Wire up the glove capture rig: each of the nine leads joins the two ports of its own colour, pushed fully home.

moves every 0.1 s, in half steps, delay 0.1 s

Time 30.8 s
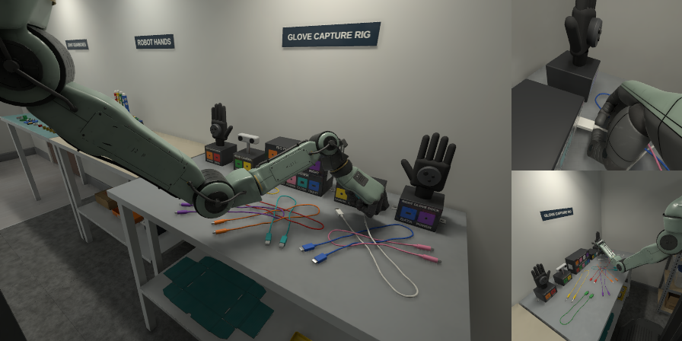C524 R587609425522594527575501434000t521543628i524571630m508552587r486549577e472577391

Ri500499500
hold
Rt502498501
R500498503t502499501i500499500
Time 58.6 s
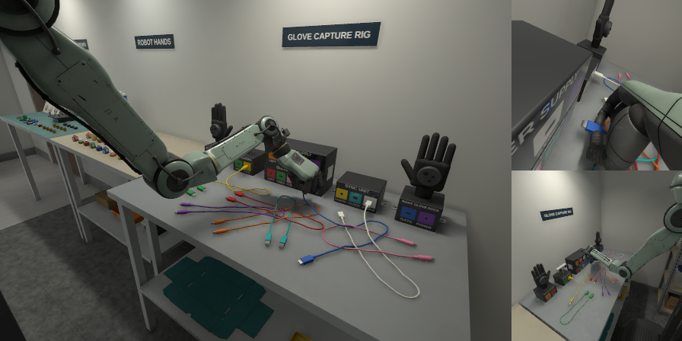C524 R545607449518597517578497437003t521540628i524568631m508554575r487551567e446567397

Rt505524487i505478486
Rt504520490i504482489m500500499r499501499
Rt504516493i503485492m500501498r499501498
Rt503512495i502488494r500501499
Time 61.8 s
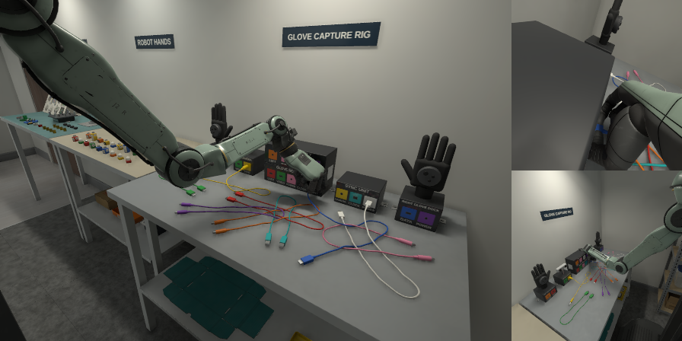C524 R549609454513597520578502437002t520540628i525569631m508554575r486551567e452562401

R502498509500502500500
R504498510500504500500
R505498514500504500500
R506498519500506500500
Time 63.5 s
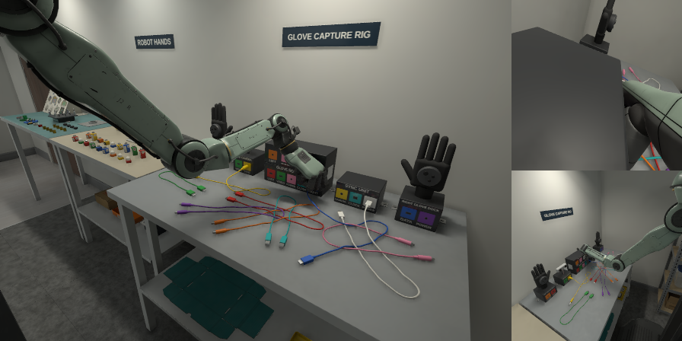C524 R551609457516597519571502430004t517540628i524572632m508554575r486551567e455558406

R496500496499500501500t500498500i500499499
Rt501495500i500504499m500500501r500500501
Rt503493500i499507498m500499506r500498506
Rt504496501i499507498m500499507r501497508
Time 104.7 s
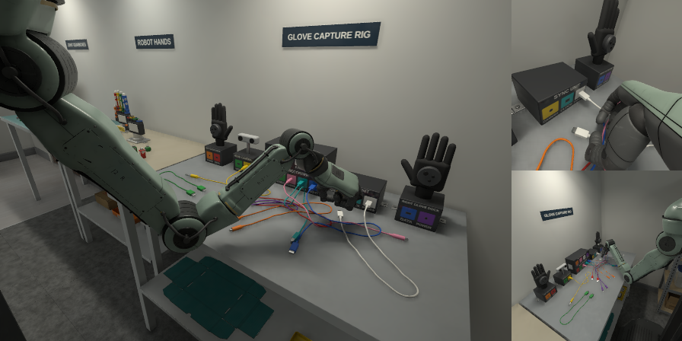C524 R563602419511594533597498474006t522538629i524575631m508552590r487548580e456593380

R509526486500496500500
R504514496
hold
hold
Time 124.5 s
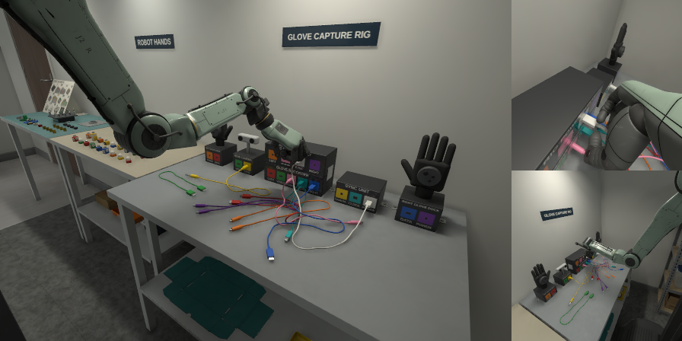C524 R529584465513593533591502459011t522535628i523577631m508552590r487548580e435541391

R457510501501438501500
R457510501500438503500
R459508502500440503500
R459508502499440501500
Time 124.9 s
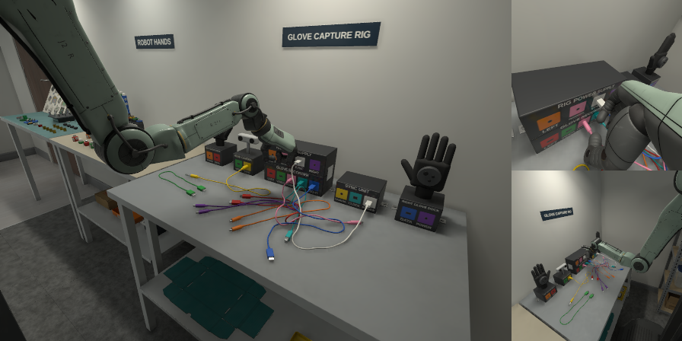C524 R519586465495594535600503505011t522535628i523577631m508552590r487548580e429545381

R457508503499438501500
R457508503500438503500
R457508503498438504500
R456506505497434503500
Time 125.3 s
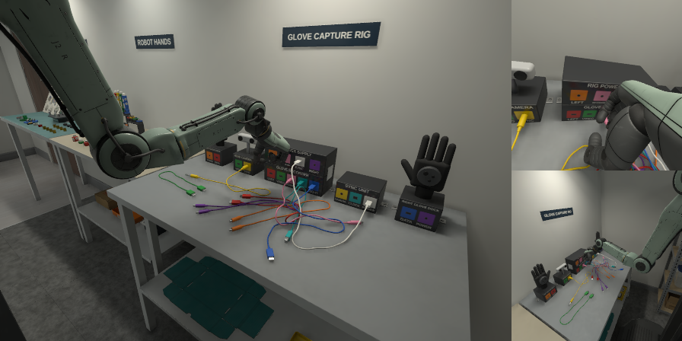C524 R509588465480594528587504549011t522535628i523577631m508552590r487548580e429545378

R452506506497430503500
R449506506497426503500
R443506505497420500500
R440506505499416499500
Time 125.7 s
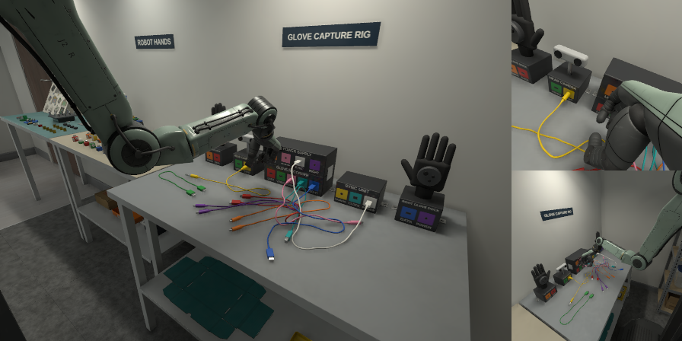C524 R498590466469594511550507586011t522535628i523577631m508552590r487548580e435543381

R436506506500412497500
R432506508500408494500
R430506506500406492500
R429506508502406487500
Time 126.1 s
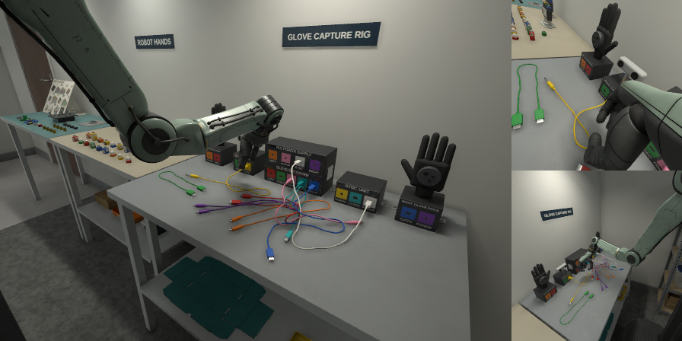C524 R484591466473596490487506599011t522535628i523577631m508552590r487548580e442539388

R427506506504408486500
R426506505502408485500
R428508503501408483500
R428512503501408480500
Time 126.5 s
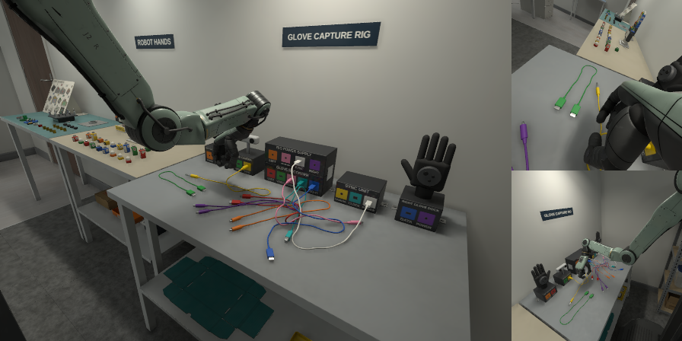C524 R469593467495598481426509567011t522535628i523577631m508552590r487548580e441537397

R426518502501408480500
R426522502503410479500
R428526503503410479500
R428530500500410479500
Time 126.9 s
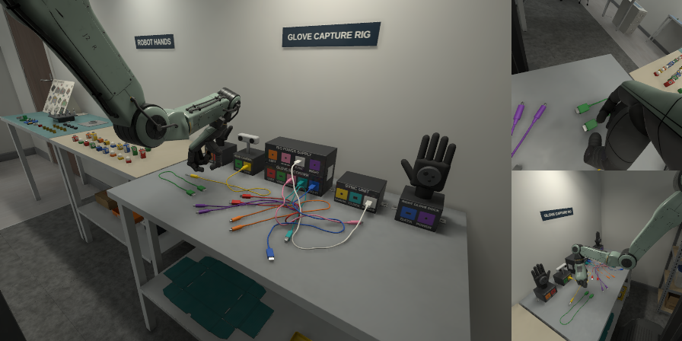C524 R455597468523597490403523505011t522535628i523577631m508552590r487548580e431538402

R431532501495414483500
R438532502489420488500
R450532502483436493500
R463530501479452500500
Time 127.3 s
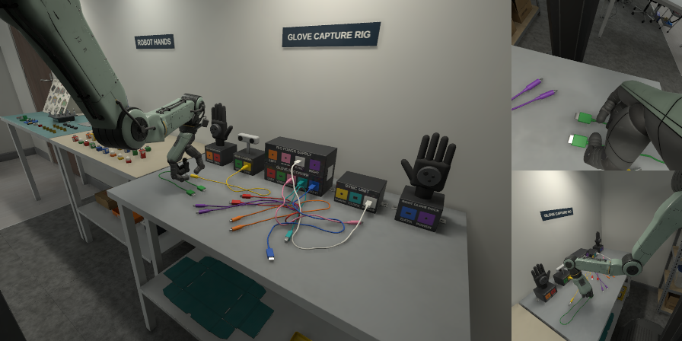C524 R440604469537593507424534444011t522535628i523577631m508552590r487548580e419539403

R479524500474472507500
R491516502475488509500
R499508501484496506500
hold
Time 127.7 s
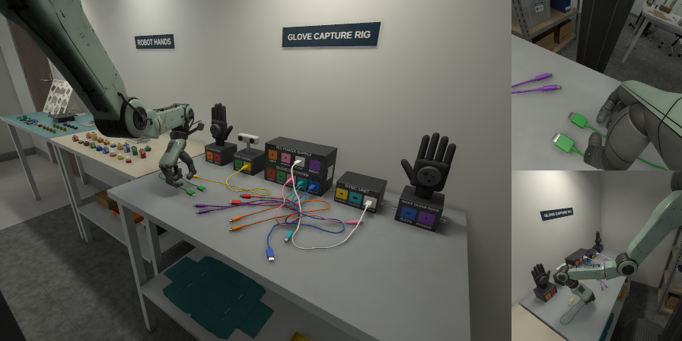C524 R435609469533594499440520422011t522535628i523577631m508552590r487548580e417534413

hold
hold
R499504499493518501500t500498501i500502500
R499510499483534502500t500495501i499505500
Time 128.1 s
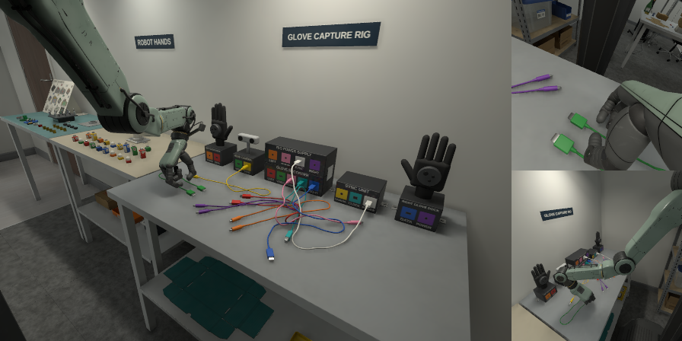C524 R435609468532595497441517421011t522535628i523577631m508552590r487548580e417533415

R500514500481532503500e527448559
R499520501487524504500t500497500
R499520499494514503500
R502518496
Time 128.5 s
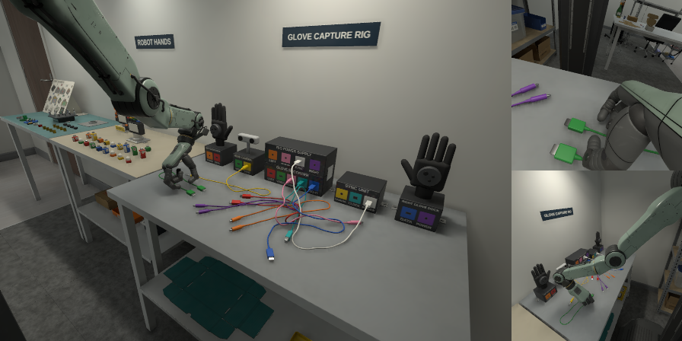C524 R434613468528594479424508435018t522531629i523582631m508552590r487548580e422523427

R505514493
R509508492
R512504486
R515502484
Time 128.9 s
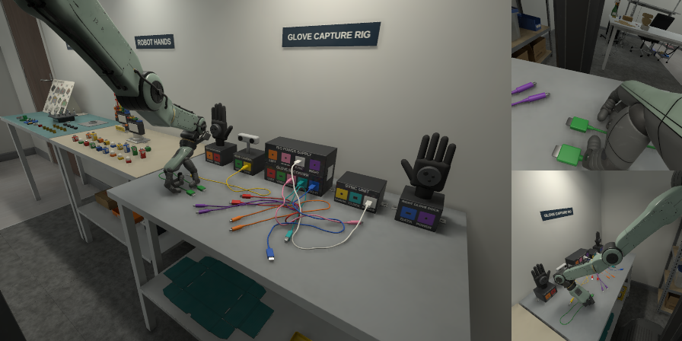C524 R435616466527594477423507437018t522531629i523582631m508552590r487548580e423522428

R517502482
R518500484
R513500488
R508502490
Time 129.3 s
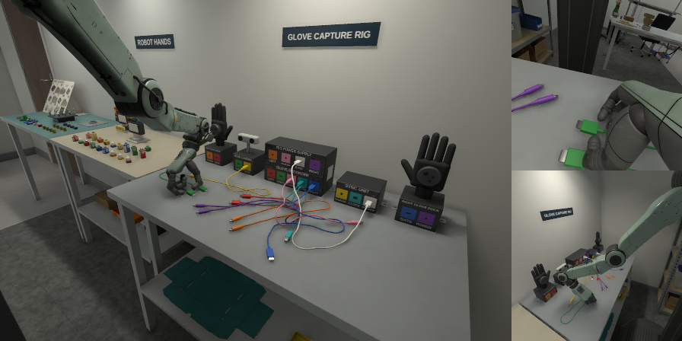C524 R439616463527594478423507437018t522531629i523582631m508552590r487548580e424526423

R504502496
hold
hold
hold
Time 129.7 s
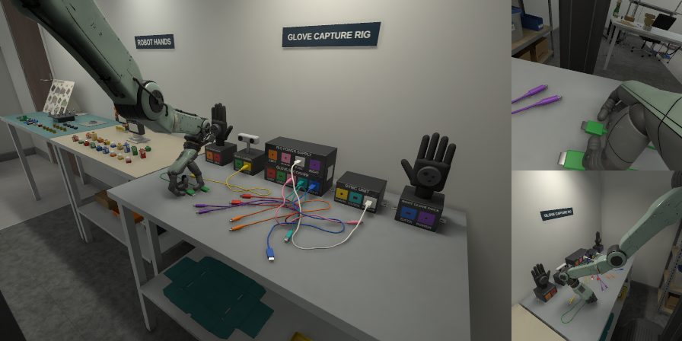C524 R440616461527594478423507436018t522531629i523582631m508552590r487548580e425526422

Rt500504500i500496500
Rt500505500i501495500
Ri501495500
Ri501495500
Ri500495500
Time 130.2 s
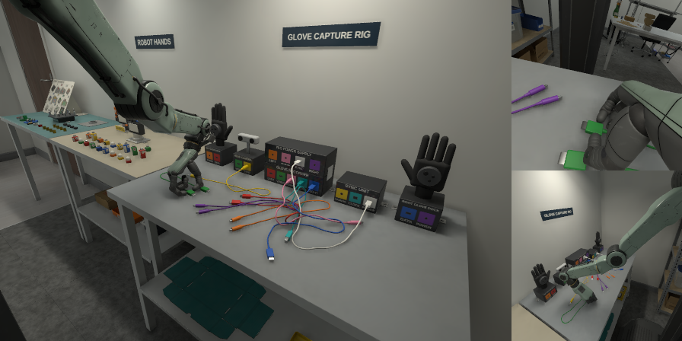C524 R440616462527594478423507436011t522535629i524577631m508552590r487548580e425526422

Rt500502500i500495500
Rt500502500i500495500
Rt500501499i500498499
Rt501505497i501494496m500500497r500501497
Rt501511495i502490494m500499496r500500496
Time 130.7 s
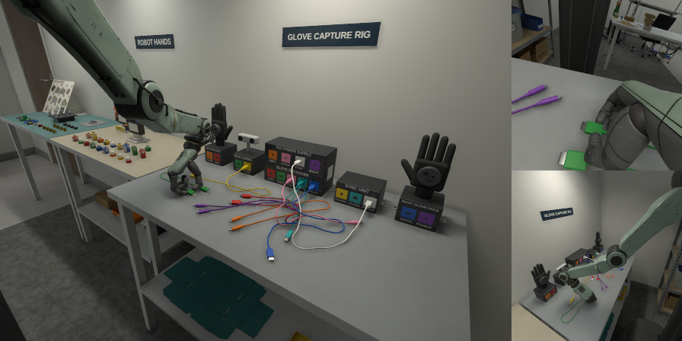C524 R440616461527594478423507436008t522536629i524573631m508552590r487548580e425526422

Rt501512495i502489494
Rt501513495i502487494m500500496r500500497
Rm500500496r500500497
Rm500500496r500500497
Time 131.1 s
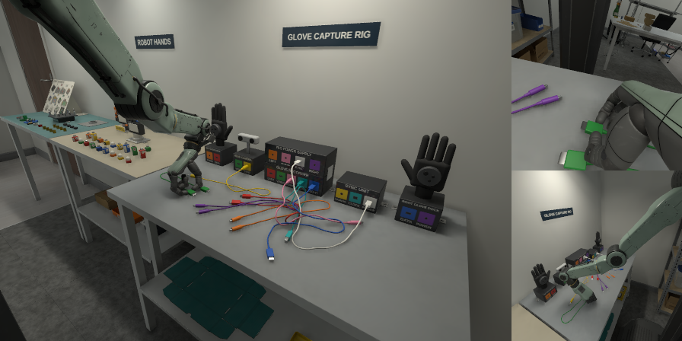C524 R440616461527594478423507436006t523537628i524573630m508552585r487548575e425526422

Rm500500496r500501497
R500496500499502501500t502519491i504481489m500500496r500501497
R500490500493502504500t502524488i505477485m500500496r500501497
R503478503490506504500i505476484m500501497r500501497
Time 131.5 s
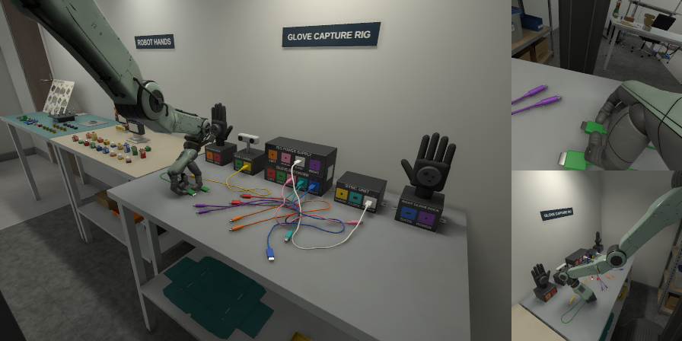C524 R440616461526594477423506437006t523538628i524572631m508552580r487549571e425526423

R510466505489518502500t503525487i506475484m500501498
R521458505489536502500m500501498r500501498
R532450506487554504500m500501498r500502499
R545448505484570501500
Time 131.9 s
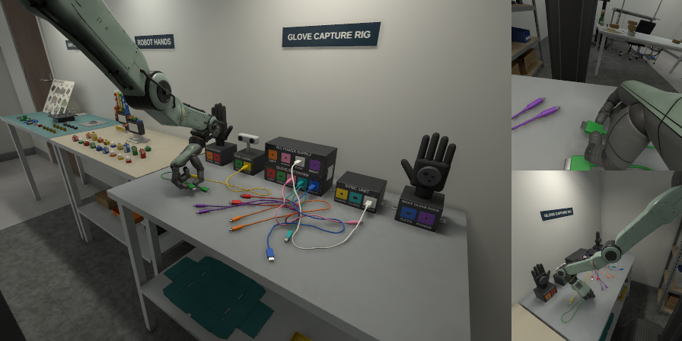C524 R441609462520592466414500449006t523538628i524572631m508553577r487550568e430520428

R552448504485582498500
R556452503483588496500
R555458499482588495500
R551466500485582495500
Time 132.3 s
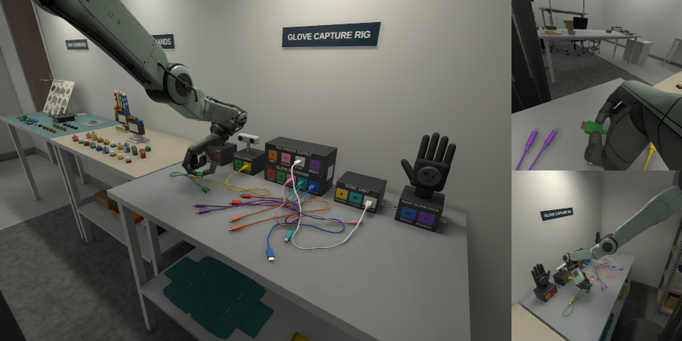C524 R451598462495587450400498506006t523538629i524572632m508554575r487552568e445516425

R544478498492570491500
R540486499496564490500
R537492499498564489500
R543496499501570486500
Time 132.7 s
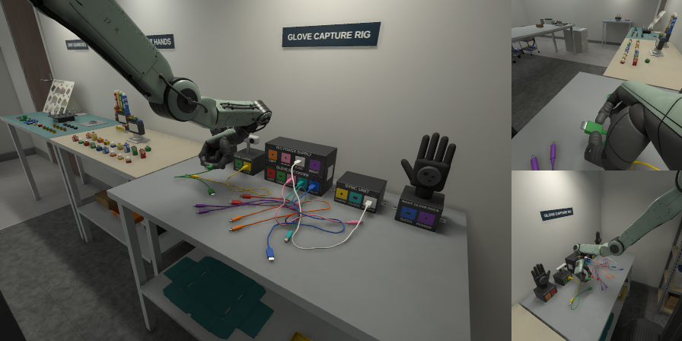C524 R461592463472584454419506559006t523538629i524572632m508554575r487552568e450525411

R544500498505574485500
R545500497505580485500
R548502497505584485500
R550502498505588485500
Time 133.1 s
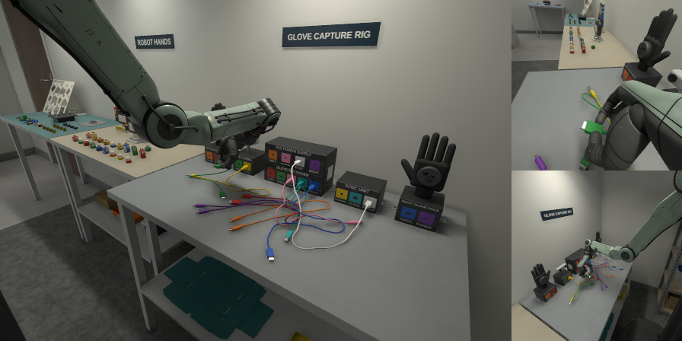C524 R470591464460588475465511593006t523538629i524572632m508554575r487552568e444536394

R550502498505590485500i506474483
R550502498508588485500
R548502497509586486500
R543502499508578488500
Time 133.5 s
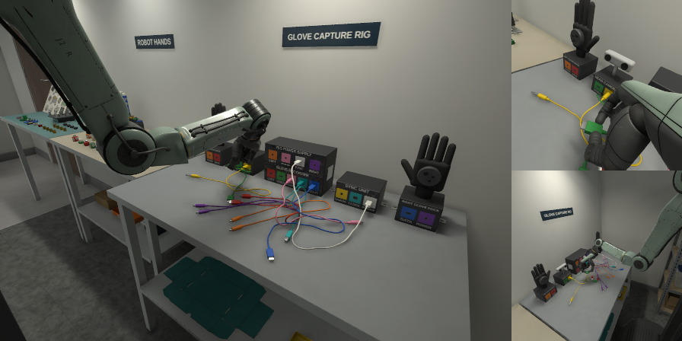C524 R482591465463593506532507594006t523538629i524572632m508554575r487552568e430545378

R535502500505568490500
R534502502503562492500
R531506502503558492500
R527510500502554493500
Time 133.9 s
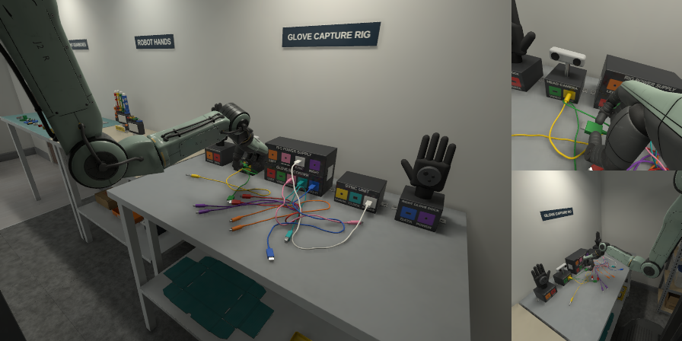C524 R491591465478594527577500564006t523538629i524572632m508554575r487552568e419547371

R525510501500550494500
R524510503499550496500
R525512504499550496500
R527516503500550497500
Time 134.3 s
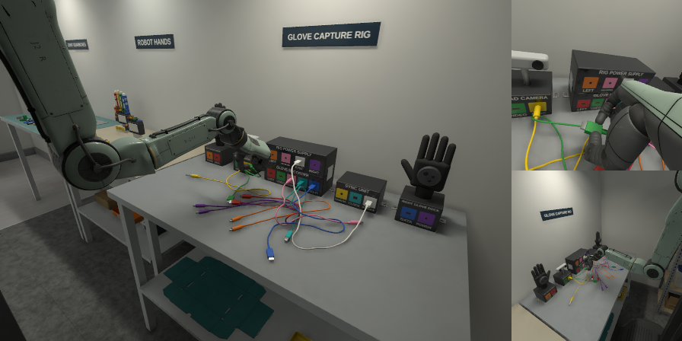C524 R498593466493594534596497528006t523538629i524572632m508554575r487552568e416548370

R527518503500550497500
R527518503497554497500t502525487i506474482
R530518503497556497500
R531520504499558499500
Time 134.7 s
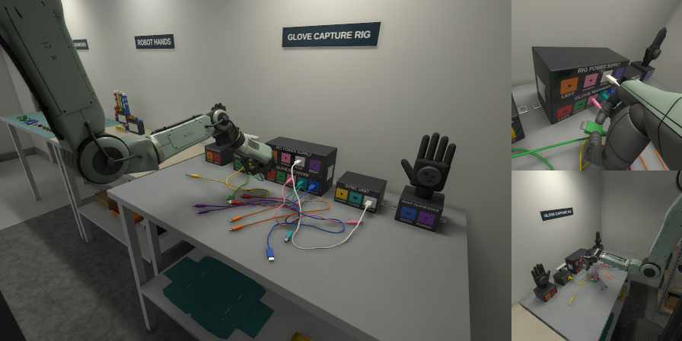C524 R505597466508594534599496489006t523538629i524572632m508554575r487552568e419547376

R532524506499556499500
R532526509499552499500
R529526511499546499500
R526526514499534499500
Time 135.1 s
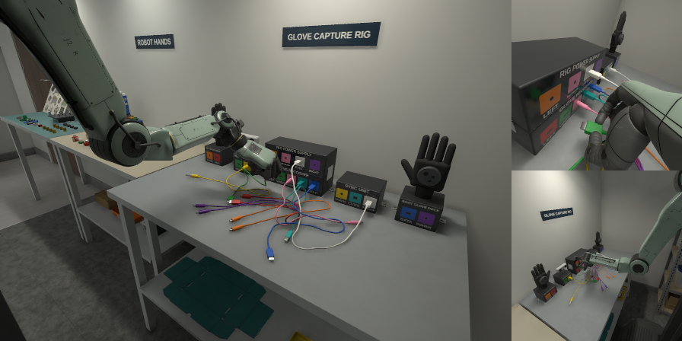C524 R512602467522594527586494450006t522538629i524572632m508554575r487552568e426542391

R519524512497520500500
R511518509499508501500
R504512507500502500500
hold
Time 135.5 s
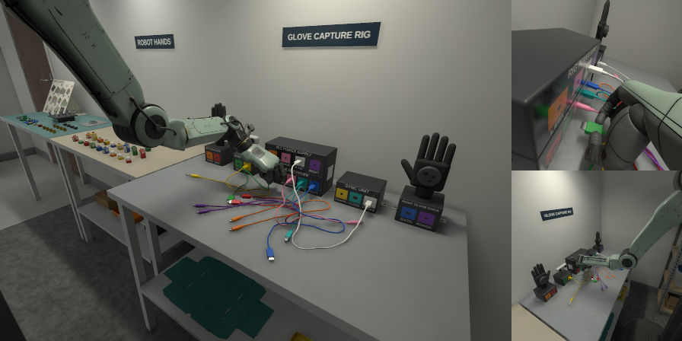C524 R517607470527594522576493435006t522538629i524572632m508554575r487552568e432537402

hold
hold
hold
R504500504501500501500
R509500510
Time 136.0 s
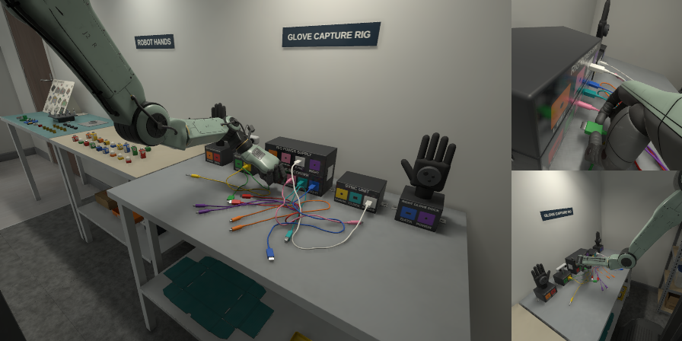C524 R517608470527594522576493435006t522538629i524572632m508554575r487552568e433536403

R515498516501500501500
R516498518501500501500
R515498516
R511500512i506474481
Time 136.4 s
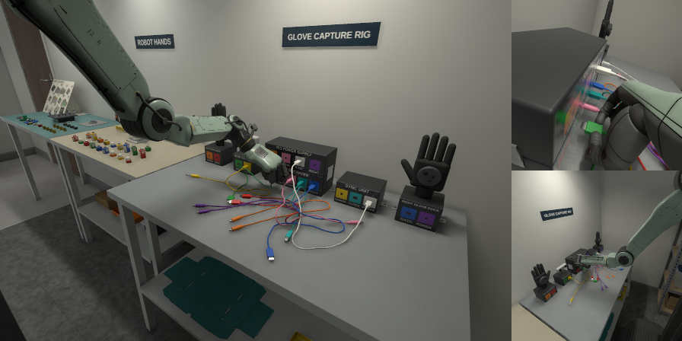C524 R520608473526594523576495435006t522538629i524572632m508554575r487552568e435534406

R508500509
R504500507
hold
hold
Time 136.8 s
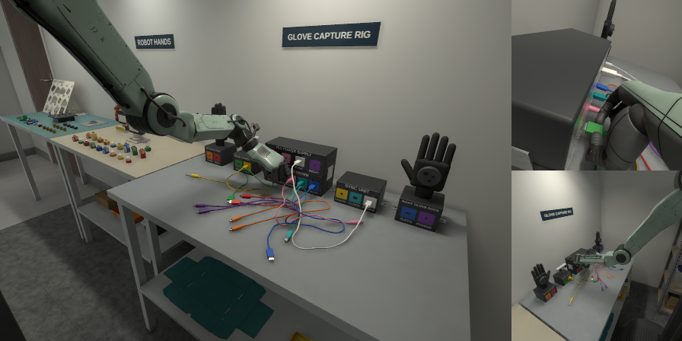C524 R521608475526594523576495435006t521538629i524572632m508554575r487552568e437532409

hold
hold
hold
R504498507
R505498509501504501500
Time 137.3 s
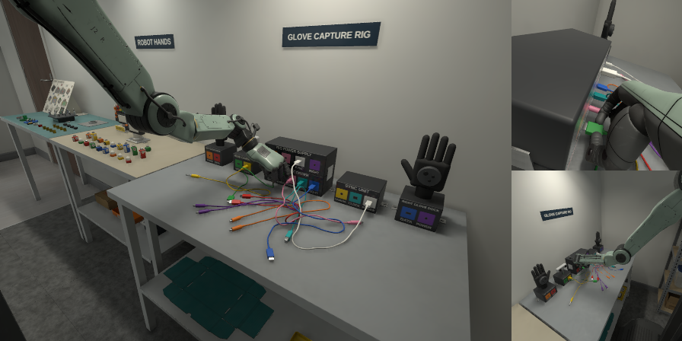C524 R521608475526594523576495435006t521538629i524572632m508554575r487552568e437532409

R506498516503506500500
R507498520501506499500
R509498522500508500500t506524488i506474480
R510496523500508500500
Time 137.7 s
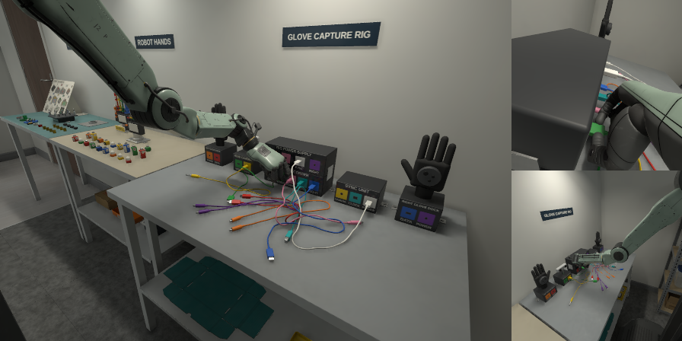C524 R522608476527594522573495431006t518538628i524572632m508554575r487552568e439529412

R509498522500506500500
R506498519
R503496516501500501500
hold
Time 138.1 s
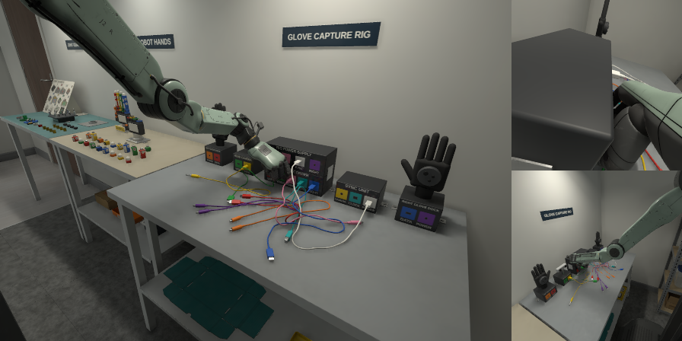C524 R523608478528594521570496428006t518538628i524572632m508554575r487552568e442525417

hold
R502498511t507518492i504479487
R501498507t502506498i501492496
R500498503t500499500i499500500
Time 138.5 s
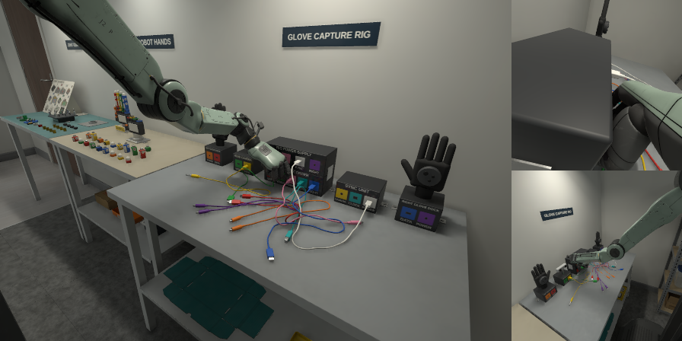C524 R523608478527594522570496428006t518538628i525572632m508554575r487552568e442525417

R499498501i500501500
R497500500t500498500i500501500
hold
Rt500497500i500502499
Rt501495500i499506499m500499504r500498503
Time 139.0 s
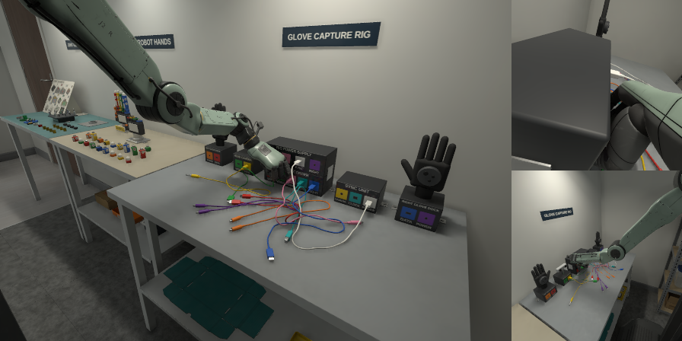C524 R523608478527594522570496429009t517536628i524575632m508554575r487552568e441526416

Rt503497500i499507498m500499507r500497507
Rt504499500i500504499m500501508r500497508
R500498497m500500507r500498507
R499492496t502501500i500499500m500500507r500499505
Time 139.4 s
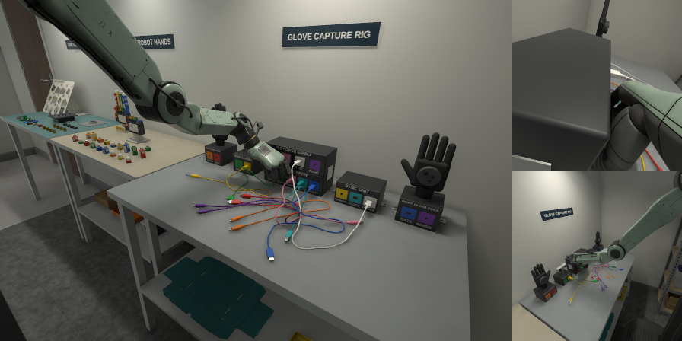C524 R523608478527594522570496429015t520533628i523581630m508553582r487549574e441526416

R497484494500498500500
R493472493500490500500m500499504r500500502
R492464488500484500500
R491460487501482499500
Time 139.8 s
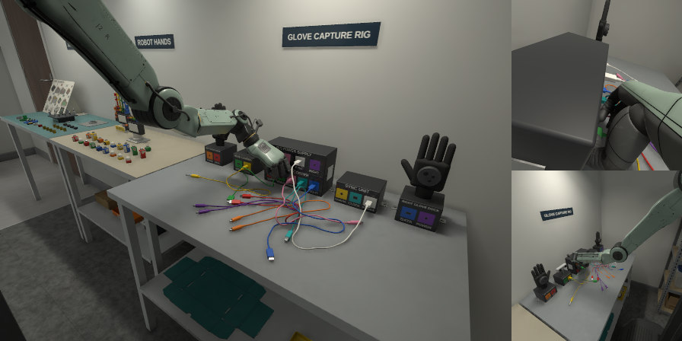C524 R522604477526594523572496431014t522533628i523580630m508553589r487548579e438530411

R491456487501476499500
R491452484500468500500
R491448484500464500500
R489448485501464499500
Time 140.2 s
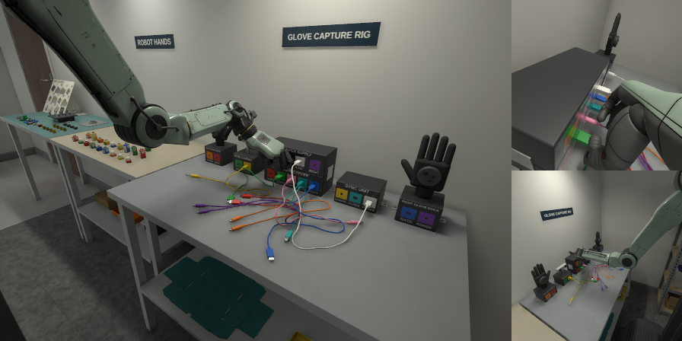C524 R520594474522594527584497446013t522534628i523580630m508552590r487548579e432538399

R488454484501458499500
R487460482501450501500
R488462481501446501500
R488470481503444500500
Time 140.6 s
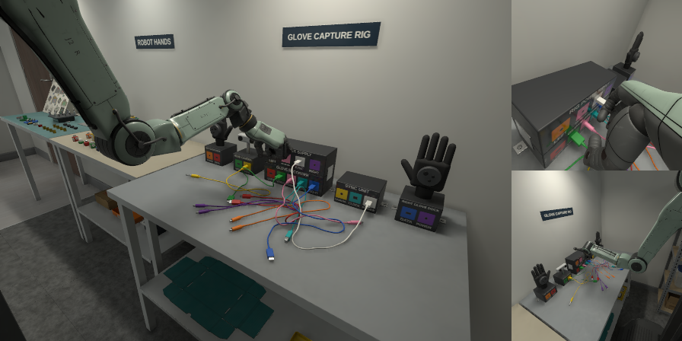C524 R516584470511594533597497476013t522534628i523580630m508552590r487548579e427543387

R488484481503446500500
R488492484501448501500
R488496484500446500500
R488498484500446500500
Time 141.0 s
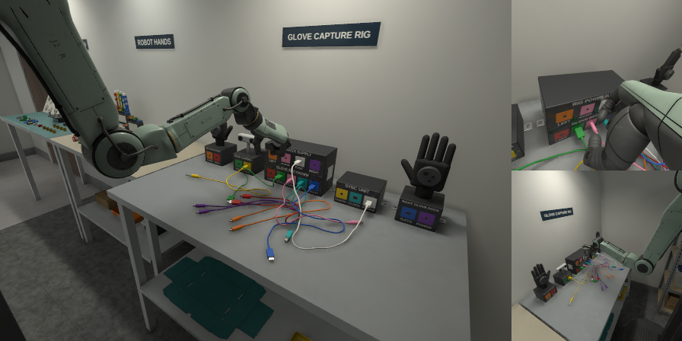C524 R513579467496593536599498517013t522534628i523580630m508552590r487548579e425545378

R487500482501448501500
R488502484501446501500
R487514482501444501500
R487526482500442503500
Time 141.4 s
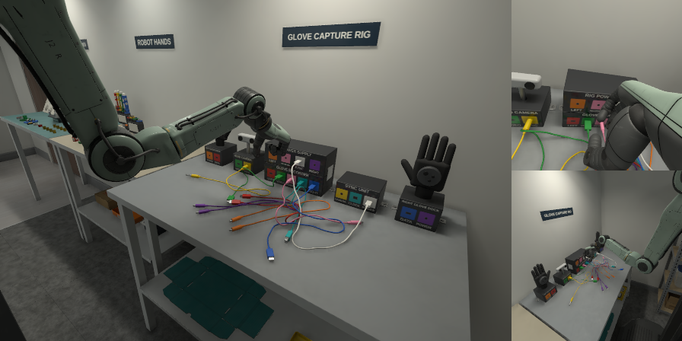C524 R509579463482593532584497555013t522534628i523580630m508552590r487548579e428545376

R485534484500440503500
R485546484500440503500
R484562482500442503500
R485570484500444503500
